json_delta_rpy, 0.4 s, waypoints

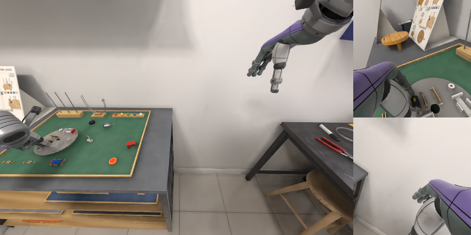R 521 -247 298, 0 0 -100, 100 0 0, 96, tips 15 -12 123, 21 106 124, 4 106 125, -13 107 122. L 498 560 32, 35 -2 -94, -5 -100 0, 16, tips 15 -26 124, 15 -69 126, 7 -44 67, -10 -41 60. Base. Head 0 39. Camera 186 0 427, 78 0 -63, 0 -100 0

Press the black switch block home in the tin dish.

{"left": {"position": {"x": -0.1, "y": -1.0, "z": 15.4}, "rotation": {"roll": 0.0, "pitch": 0.5, "yaw": 0.0}, "grip": 0.18, "thumb": {"thumb_x": 0.0, "thumb_y": 1.0, "thumb_z": 0.1}, "index": {"index_x": -0.3, "index_y": -0.1, "index_z": 0.0}, "middle": {"middle_x": 0.0, "middle_y": 0.1, "middle_z": 4.6}, "ring": {"ring_x": 0.0, "ring_y": 1.0, "ring_z": 5.0}}, "base": {"forward": 0.0, "left": 0.1, "turn_left": 0.0}, "head": {"pan": 0.1, "tilt": 0.0}}
